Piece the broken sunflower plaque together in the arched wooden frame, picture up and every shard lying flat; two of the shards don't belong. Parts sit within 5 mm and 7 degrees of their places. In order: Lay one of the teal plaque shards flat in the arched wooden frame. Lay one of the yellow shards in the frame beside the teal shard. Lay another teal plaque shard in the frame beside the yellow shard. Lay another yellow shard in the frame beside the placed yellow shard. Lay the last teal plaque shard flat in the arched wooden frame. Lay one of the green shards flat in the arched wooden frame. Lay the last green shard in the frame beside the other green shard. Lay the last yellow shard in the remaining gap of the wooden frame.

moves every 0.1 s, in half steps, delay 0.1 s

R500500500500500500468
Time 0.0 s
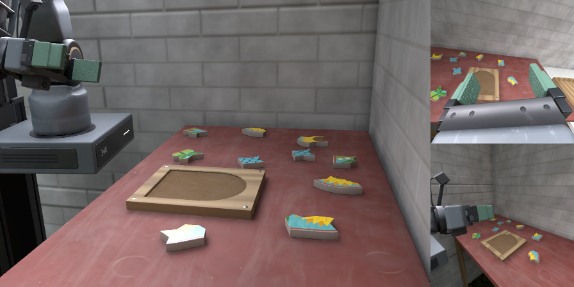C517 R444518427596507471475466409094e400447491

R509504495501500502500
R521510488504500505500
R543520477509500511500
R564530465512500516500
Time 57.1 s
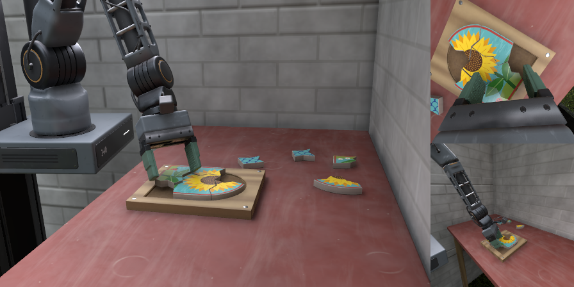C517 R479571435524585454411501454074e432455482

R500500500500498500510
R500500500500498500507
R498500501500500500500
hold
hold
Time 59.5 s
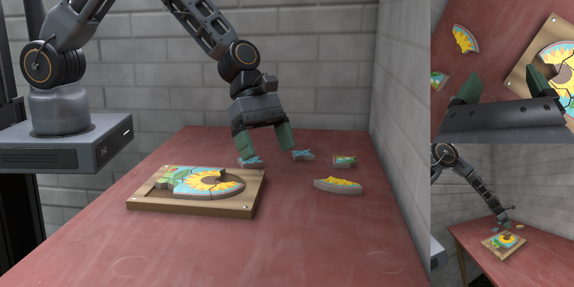C517 R530566445527584453413500451084e456470488

R605500537
R605502540499496498500
R600506541
R594510539498498497500
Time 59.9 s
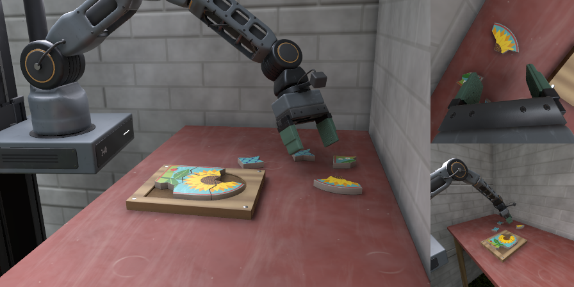C517 R553566454528583452414500449084e468485492

R576514532
R554516524499498498500
R531512514
R515510506
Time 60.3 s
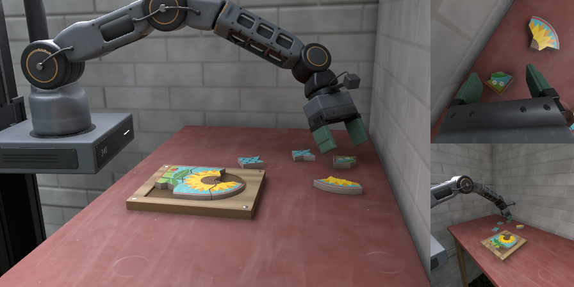C517 R568569461529582451415500448084e475499495

hold
R502500499
hold
hold
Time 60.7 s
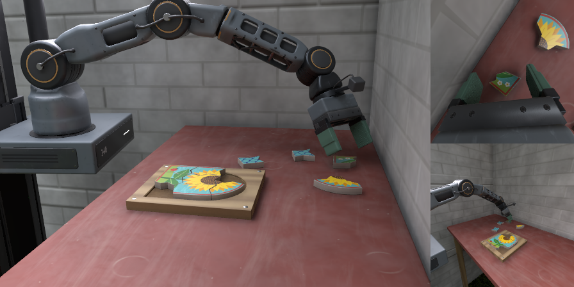C517 R569570461530582451415500448084e475500495

R499506498
R499512498
R499518498
R499520498
R500516500
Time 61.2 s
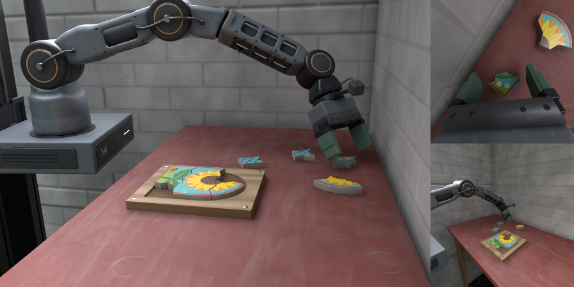C517 R569573461530582451415500448084e476501495

R502510499500500500460
R503504500500500500460
R501502502498500501460
R501500502500500500460
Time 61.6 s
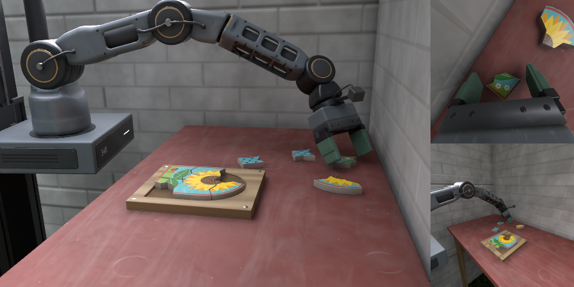C517 R569575461530582451415500448078e476503495

R500500500500500500460
R499500498500500500490
R500500500500500500490
R500500500500500500490
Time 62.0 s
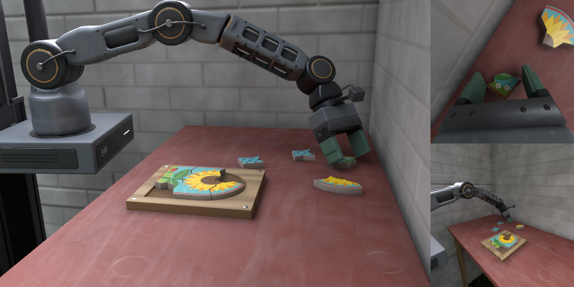C517 R569575461529582451415499448071e476503495

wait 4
R500492500
R500480500499500498500
R493468498498496497500
R486462495494492499500
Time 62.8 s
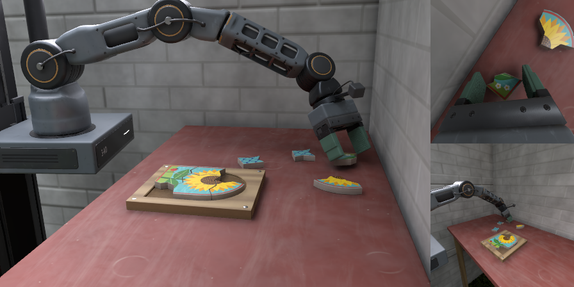C517 R569571461531581451415500447071e475499495

R473462491492484503500
R461468485488476507500
R451478480486470508500
R447490481487468510500
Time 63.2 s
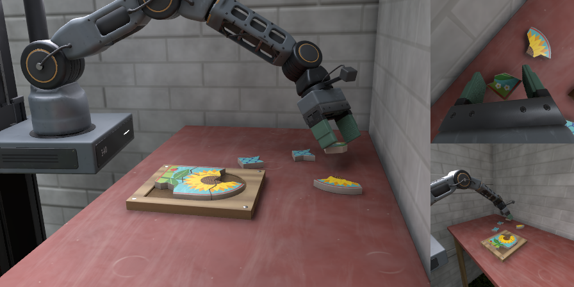C517 R561565458537578450426492433071e469485494

R445498482489466509500
R444500480491464507500
R443500479493464508500
R440500478493466508500
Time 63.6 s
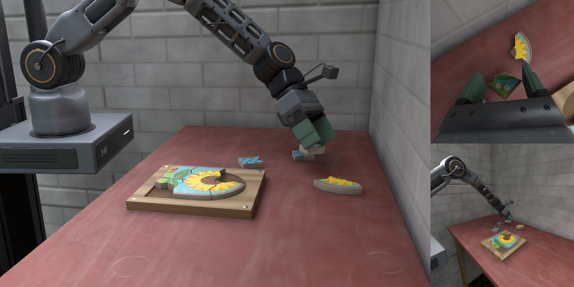C517 R548564453545577455447483417071e460474491

R437500478495464506500
R434500478498464507500
R430500476499464506500
R428502475501464504500
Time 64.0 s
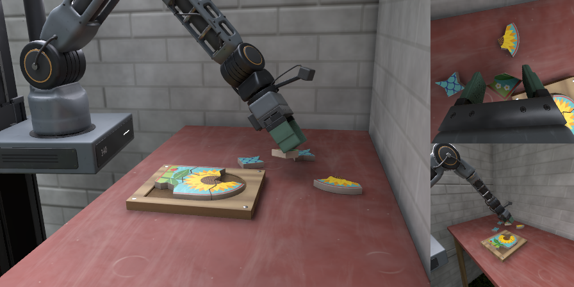C517 R534564448552578467473478406071e451466486

R425502475504464505500
R422502472504464505500
R417502471505464504500
R414502471508464504500
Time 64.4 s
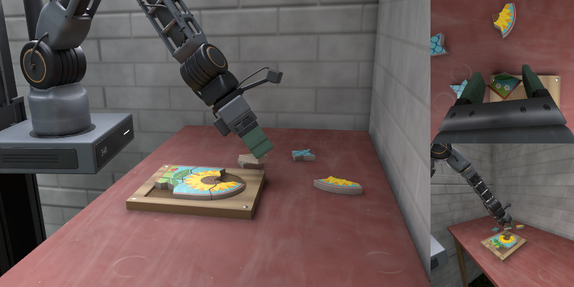C517 R517564442557581485501481402071e440461480

R414502468508464504500
R413502466508464504500
R411502468510464503500
R411500468511464504500
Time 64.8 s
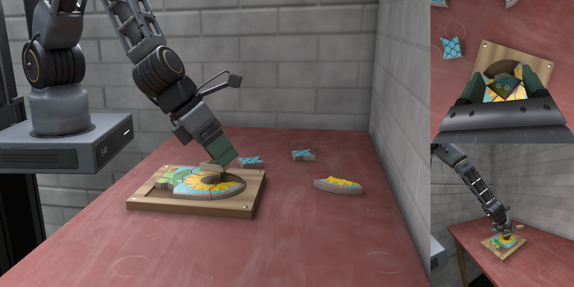C517 R497564436557582506528488405071e431459472

R416502467511466504500
R423504469511468504500
R438508475511472504500
R454510480508480504500
